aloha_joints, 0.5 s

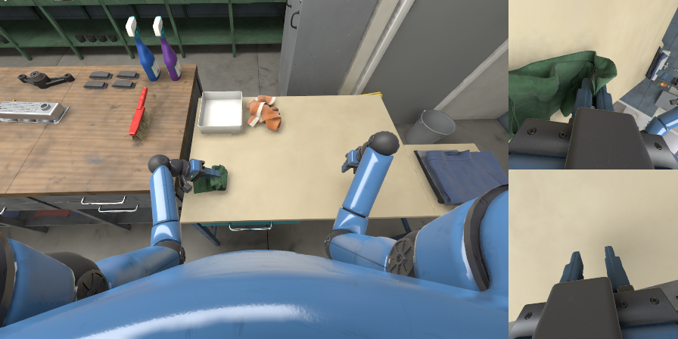R joints 29 8 111 3 -110 -16, 455 -405 901, 17 -3 -99, -19 -98 0, 35. L joints 13 7 87 53 -98 -2, 490 130 848, 9 -79 -61, 5 -61 79, 10. Torso joints 688. Base. Camera 96 -4 1596, 48 -3 -88, -6 -100 0
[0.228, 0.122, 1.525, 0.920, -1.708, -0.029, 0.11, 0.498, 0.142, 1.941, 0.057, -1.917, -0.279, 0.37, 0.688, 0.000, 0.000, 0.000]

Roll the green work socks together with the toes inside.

[0.218, 0.078, 1.702, 0.862, -1.752, 0.070, 0.06, 0.498, 0.142, 1.941, 0.057, -1.917, -0.279, 0.37, 0.688, 0.000, 0.000, 0.000]
